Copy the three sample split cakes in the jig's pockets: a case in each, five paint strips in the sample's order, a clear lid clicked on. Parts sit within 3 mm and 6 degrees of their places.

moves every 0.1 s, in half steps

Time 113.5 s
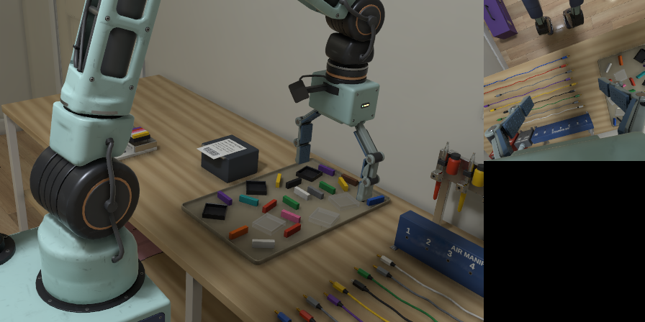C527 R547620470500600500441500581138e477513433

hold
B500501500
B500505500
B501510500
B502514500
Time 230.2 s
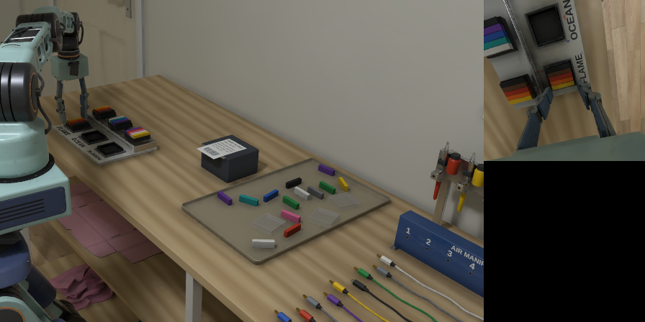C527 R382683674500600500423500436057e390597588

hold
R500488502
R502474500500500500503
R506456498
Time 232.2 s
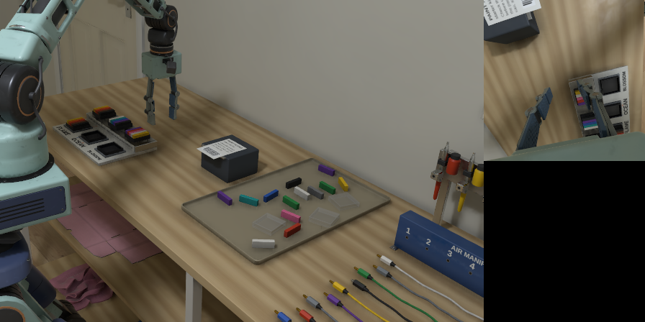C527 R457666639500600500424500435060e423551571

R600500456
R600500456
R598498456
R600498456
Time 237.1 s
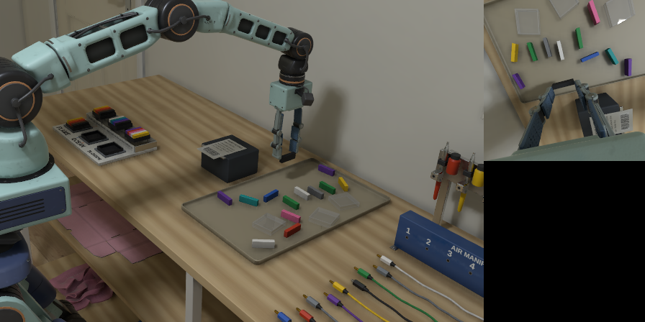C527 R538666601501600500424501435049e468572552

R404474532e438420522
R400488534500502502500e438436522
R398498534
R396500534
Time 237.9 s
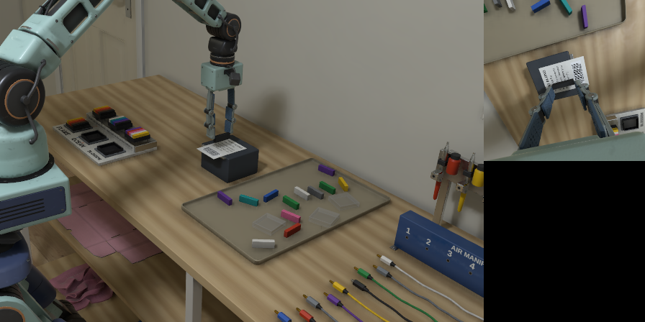C527 R493663616501600500423500436049e443548560

R398500534
R398500534
R396498536e442486516
R398500534
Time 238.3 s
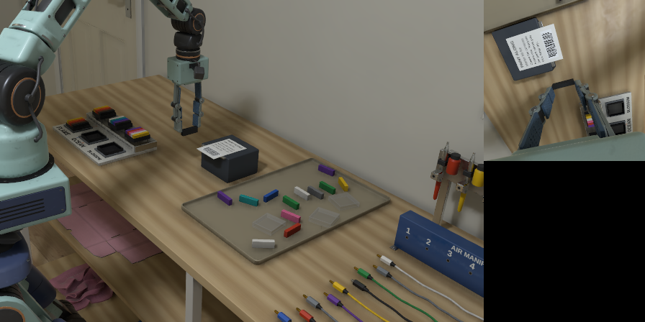C527 R471663624500600500423500436049e431544563

R396500534
R396500536
R396500536
R396500534
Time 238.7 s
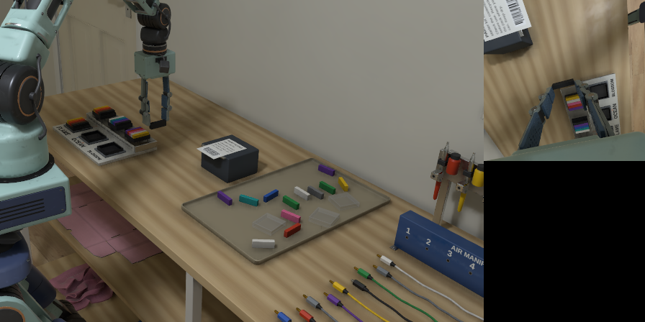C527 R448663632500600500423500436049e419543566

R396500534
R396500534
R398502534
R398504536e444516516
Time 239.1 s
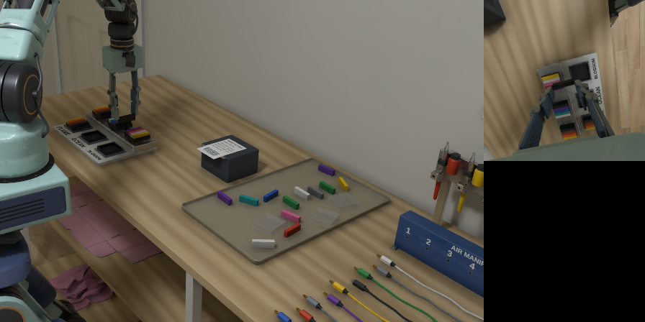C527 R425663640500600500423500436049e408544569

R402518534
R410536532
R434550522
R460552512502500502500
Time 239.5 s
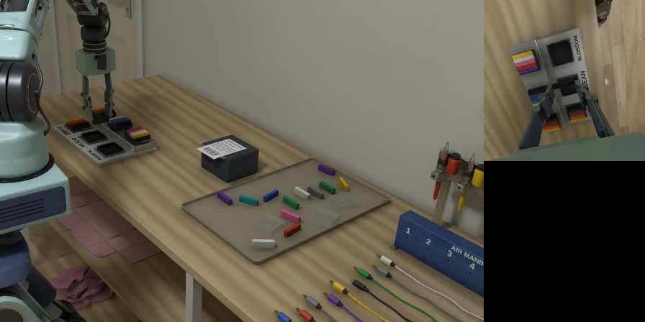C527 R407670647501600499423500436049e398551575

R480544506
R492528504
R498512502
R500504500
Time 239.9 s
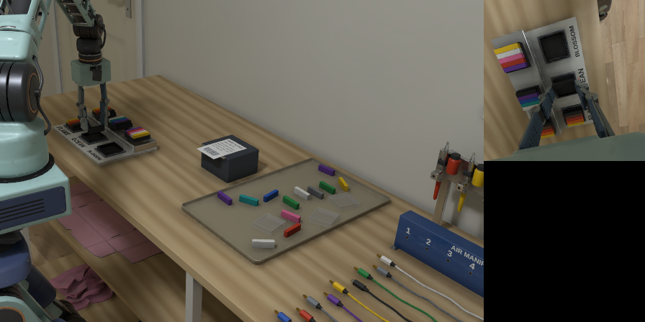C527 R404677648500600500423500436049e398555577

hold
hold
R502502498
R502504498
R502510498
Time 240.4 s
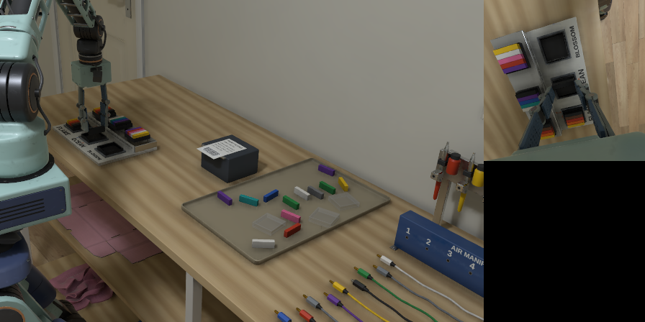C527 R404678647500600500423500436049e398555577

R500514500
R500516500
R500514500
R500512500
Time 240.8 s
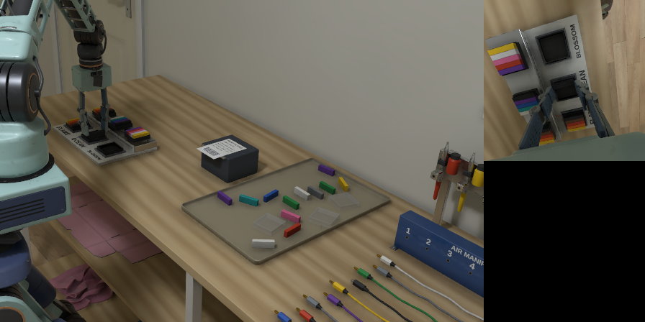C527 R404681647500600500423500436049e398557578

R500512500
R500510498
R500506498
hold
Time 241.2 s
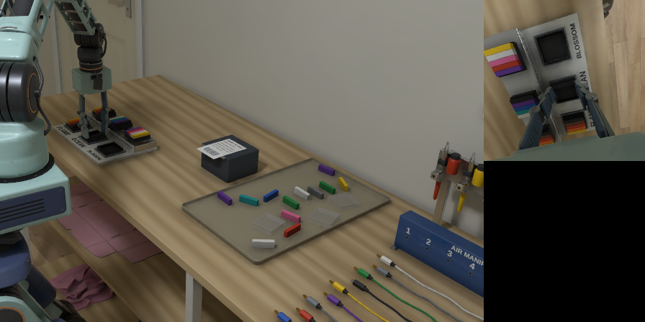C527 R404683647500600500423500436049e398558578

hold
R500500500500500498510
R500500500500500498508
hold
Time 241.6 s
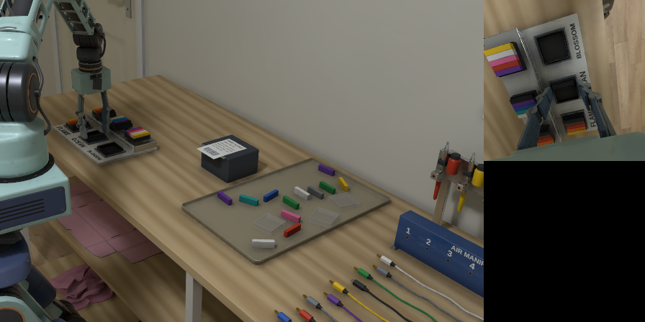C527 R404683647501600500423501436057e397558578

hold
hold
hold
R500488500
R502474500500502502503
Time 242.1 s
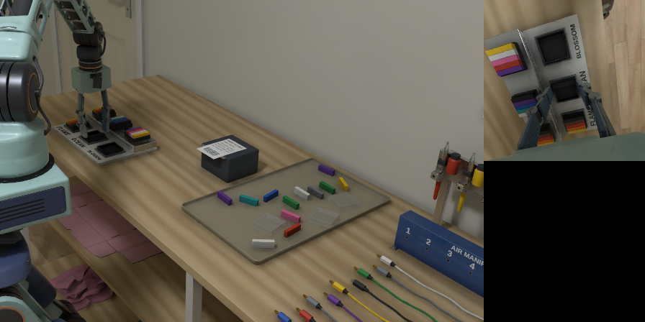C527 R404681647500600500423501436057e397558578

R506458500500504502500
R514446496502508502500
R538440494504512504500
R568442488506516504500
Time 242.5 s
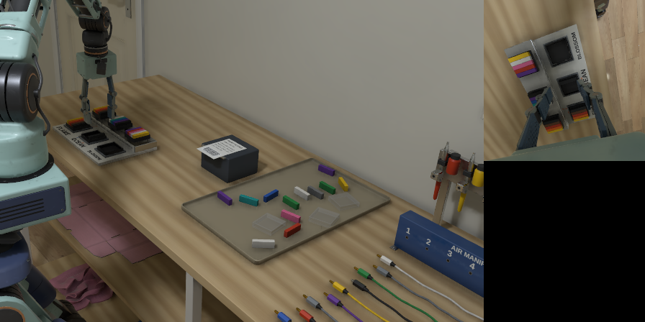C527 R408671646499600502420500440060e400550574

R592462484506520504500
R602480484506522506500e548478480
R608492484508522506500
R608498482508522504500
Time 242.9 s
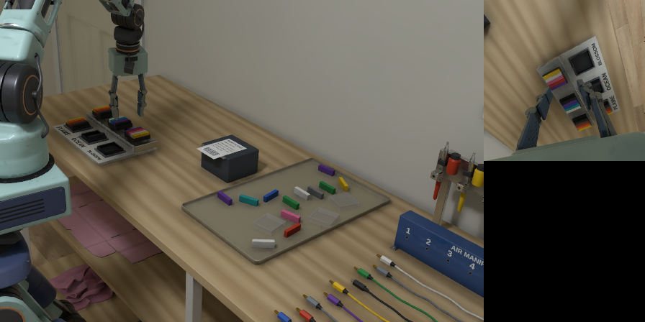C527 R430665643496600508411500454060e411544569

R608500482510524504500
R606500482510524504500
R606500480510526504500
R608502482510526502500
